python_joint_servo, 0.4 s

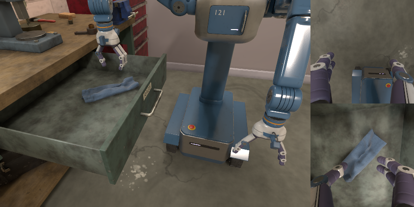R joints 164 55 107 120 66 106, 450 -440 753, -4 0 -100, 3 100 0, 70, tips 0 -44 145, 12 43 147, -12 43 146. L joints 113 -7 82 6 -26 92, 589 176 539, 5 -1 -100, 1 -100 1, 126, tips 0 75 145, 12 -74 147, -12 -74 147. Torso joints 484. Camera 1103 -30 1085, -76 -26 -59, -30 95 -3
right.servo_j([2.863, 0.962, 1.859, 2.091, 1.158, 1.855])
right.gripper.move(0.070)
right.move_thumb(0.000, -0.044, 0.145)
right.move_index(0.012, 0.043, 0.147)
right.move_middle(-0.012, 0.043, 0.146)
left.servo_j([1.970, -0.121, 1.439, 0.102, -0.461, 1.602])
left.gripper.move(0.126)
left.move_thumb(0.000, 0.075, 0.145)
left.move_index(0.012, -0.074, 0.147)
left.move_middle(-0.012, -0.074, 0.147)
torso.move(0.484)

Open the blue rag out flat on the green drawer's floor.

right.servo_j([2.856, 0.980, 1.937, 2.031, 1.112, 2.105])
right.gripper.move(0.033)
right.move_thumb(0.000, -0.024, 0.146)
right.move_index(0.012, 0.023, 0.147)
right.move_middle(-0.012, 0.023, 0.147)
